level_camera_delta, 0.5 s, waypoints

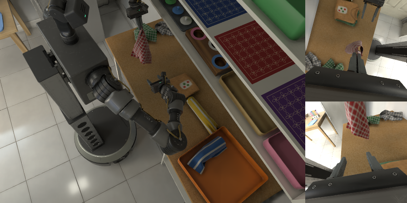R 36 1190 731, -39 53 75, 89 1 46, 61. L -46 994 963, 18 93 -33, -87 -1 -50, 2. Base. Camera 2175, 2 90 44, 100 -2 0

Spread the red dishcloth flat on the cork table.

R500500500500500500500 L500500500500500500498 B500500500
